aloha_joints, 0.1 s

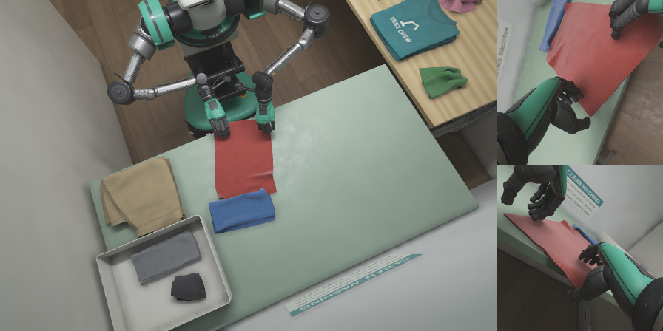R joints 76 55 -87 139 -3 -84 89, 503 -103 5, 48 1 -88, 88 0 48, 72, tips 15 3 125, 21 90 125, 4 91 125, -13 92 122, -27 93 108. L joints 109 37 -93 105 68 -74 35, 557 69 35, -5 28 -96, -84 51 20, 44, tips 15 -17 124, 21 -76 125, 4 -76 125, -13 -77 121, -28 -79 109. Torso joints 136. Base. Camera 1047 -191 1206, -27 9 -96, 39 92 -2
[1.903, 0.642, -1.619, 1.832, 1.187, -1.299, 0.612, 0.46, 0.015, -0.017, 0.124, 0.021, -0.076, 0.125, 0.004, -0.076, 0.125, -0.013, -0.077, 0.121, -0.028, -0.079, 0.109, 1.326, 0.952, -1.515, 2.418, -0.056, -1.461, 1.549, 0.75, 0.015, 0.003, 0.125, 0.021, 0.090, 0.125, 0.004, 0.091, 0.125, -0.013, 0.092, 0.122, -0.027, 0.093, 0.108, 0.136, 0.000, 0.000, 0.000]

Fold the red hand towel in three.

[1.898, 0.645, -1.622, 1.836, 1.180, -1.295, 0.616, 0.46, 0.015, -0.017, 0.124, 0.021, -0.077, 0.125, 0.004, -0.076, 0.125, -0.013, -0.077, 0.121, -0.028, -0.079, 0.109, 1.327, 0.953, -1.510, 2.396, -0.058, -1.439, 1.545, 0.68, 0.015, 0.010, 0.125, 0.021, 0.085, 0.125, 0.004, 0.088, 0.125, -0.013, 0.091, 0.122, -0.027, 0.092, 0.108, 0.136, 0.000, 0.000, 0.000]
